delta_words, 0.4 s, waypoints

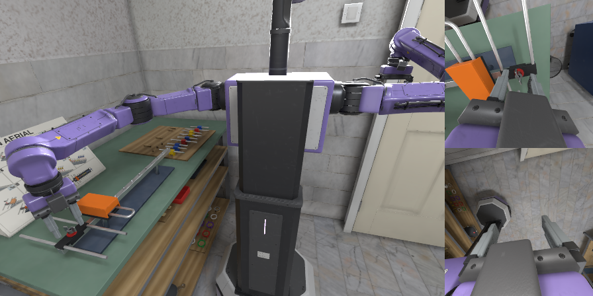R 685 249 896, 0 100 0, 96 0 -28, 94. L -432 416 408, 0 100 0, -63 0 -77, 43. Base. Camera 1315, -2 45 89, 100 5 0

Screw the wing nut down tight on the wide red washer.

R right 0 L up 1 away 1 ccw 15 close 40 B501500500
